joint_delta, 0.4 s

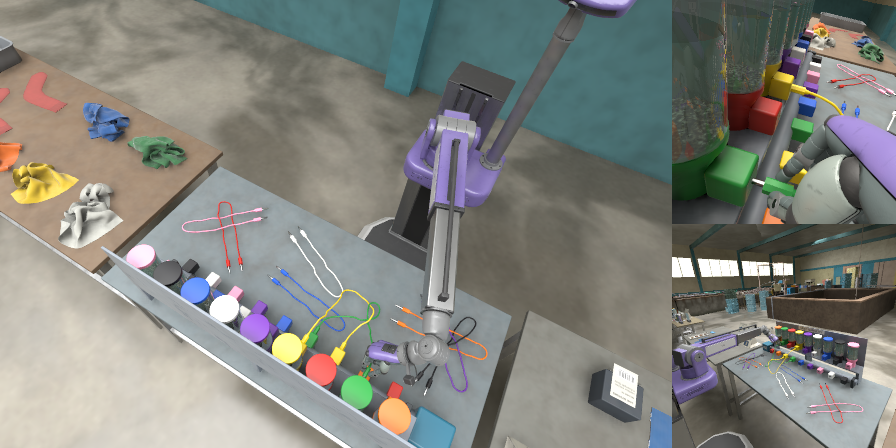R joints -19 85 300 -45 -81 128, 879 140 157, 44 -3 -90, -7 -100 0, 0, tips 14 40 121, 16 64 122, 7 32 69, -8 29 64, -17 31 56. Torso joints 704. Base. Camera 1181 132 1309, -50 -25 -83, -52 85 6

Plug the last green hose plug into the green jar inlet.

R499497486494517504501t503503499i500496499m500500501r500500500l501500501 B500500500
